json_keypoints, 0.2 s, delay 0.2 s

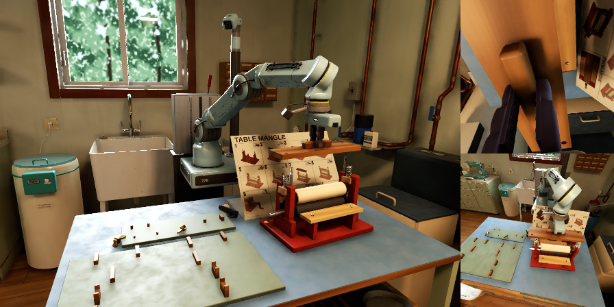R 714 147 286, -1 0 -100, -100 -9 1, 17. Base. Camera 1434 -375 454, -91 33 -23, 34 94 1
{"arm": {"points": [714.6, 146.8, 405.7, 732.1, 148.9, 285.5, 695.0, 145.4, 285.8]}, "base": [0.0, 0.0, 0.000]}

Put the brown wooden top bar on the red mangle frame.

{"arm": {"points": [709.1, 173.2, 381.9, 718.2, 174.4, 261.8, 698.3, 172.6, 261.9]}, "base": [0.0, 0.2, 0.000]}
